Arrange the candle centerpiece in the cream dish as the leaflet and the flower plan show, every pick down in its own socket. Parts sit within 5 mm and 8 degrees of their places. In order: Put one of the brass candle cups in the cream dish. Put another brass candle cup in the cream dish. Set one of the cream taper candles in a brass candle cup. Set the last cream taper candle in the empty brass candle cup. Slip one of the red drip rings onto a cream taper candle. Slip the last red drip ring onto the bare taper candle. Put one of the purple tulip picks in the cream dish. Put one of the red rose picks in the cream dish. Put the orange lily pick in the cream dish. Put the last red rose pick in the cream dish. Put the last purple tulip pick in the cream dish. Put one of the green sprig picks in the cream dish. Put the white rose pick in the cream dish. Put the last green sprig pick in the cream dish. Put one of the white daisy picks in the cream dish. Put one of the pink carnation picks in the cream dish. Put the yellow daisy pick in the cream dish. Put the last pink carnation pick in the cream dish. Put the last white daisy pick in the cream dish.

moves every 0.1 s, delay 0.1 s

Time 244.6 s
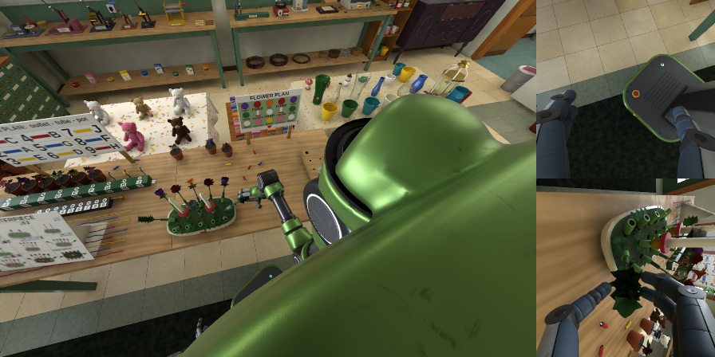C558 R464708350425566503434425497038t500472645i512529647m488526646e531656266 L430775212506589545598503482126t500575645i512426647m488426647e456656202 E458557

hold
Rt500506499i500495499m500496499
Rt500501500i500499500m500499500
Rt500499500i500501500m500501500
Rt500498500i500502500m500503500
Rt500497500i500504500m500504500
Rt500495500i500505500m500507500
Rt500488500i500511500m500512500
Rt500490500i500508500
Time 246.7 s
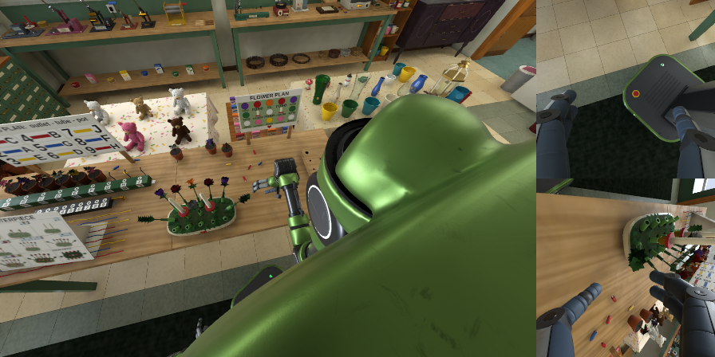C558 R489696356433574500427434484065t500458646i512540647m488540647e529656266 L430775212506589545598503482126t500575645i512426647m488426647e456656203 E458557

R563494515507487486500
R563495515507487486500
R563496515507487486500
R563497515508486486500
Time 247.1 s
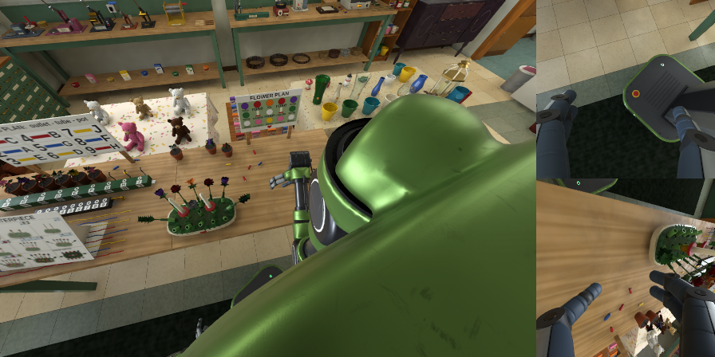C558 R511693362445584497422447467065t500458646i512540647m488540647e528656270 L430775212506589545598503482126t500575645i512426647m488426647e456656203 E458557

R563497515508486486500
R564497515508486486500
R564498515508487486500
R564499515508487486500
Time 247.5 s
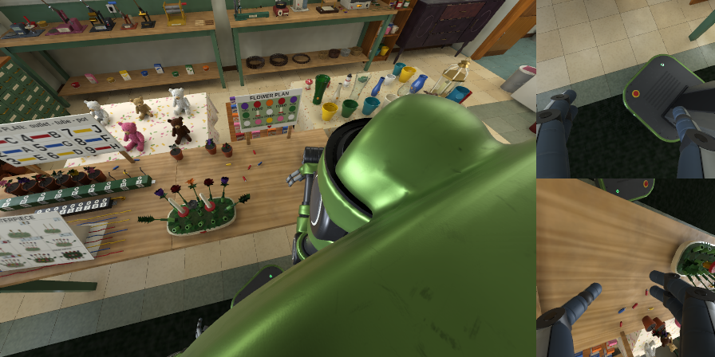C558 R532692367459591497422463450065t500458646i512540647m488540647e528656274 L430775212506589545598503482126t500575645i512426647m488426647e456656202 E458557

R564500515508486486500
R564503514508486486500
R563508514508487486500
R559515514508487487500
